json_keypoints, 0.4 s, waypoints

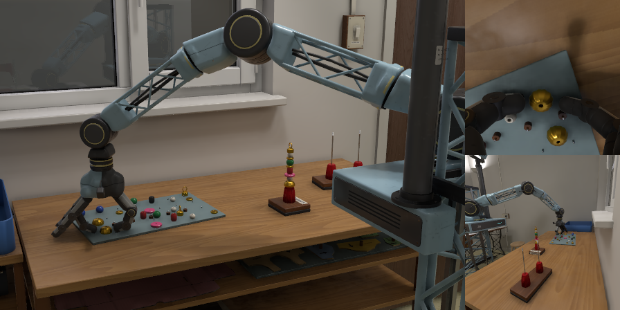R 635 641 12, -1 0 -100, 31 95 0, 43, tips 0 -34 158, 30 123 158, 0 32 160, -30 123 158. Base. Camera -875 940 629, 88 -39 -26, -41 -91 0
{"arm": {"points": [635.6, 640.4, 132.5, 625.0, 611.0, 12.4, 644.8, 670.9, 12.6], "thumb": [0.0, -34.5, 158.0], "index": [30.3, 123.2, 158.4], "middle": [0.0, 31.8, 160.3], "ring": [-30.3, 123.3, 158.3]}, "base": [0.0, 0.0, 0.000]}

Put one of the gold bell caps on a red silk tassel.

{"arm": {"points": [635.6, 640.4, 131.9, 626.8, 616.1, 11.8, 643.2, 665.8, 12.0], "thumb": [0.0, -28.3, 158.1], "index": [30.3, 125.5, 156.8], "middle": [0.0, 26.6, 160.2], "ring": [-30.3, 124.9, 157.5]}, "base": [-0.1, 0.0, 0.000]}
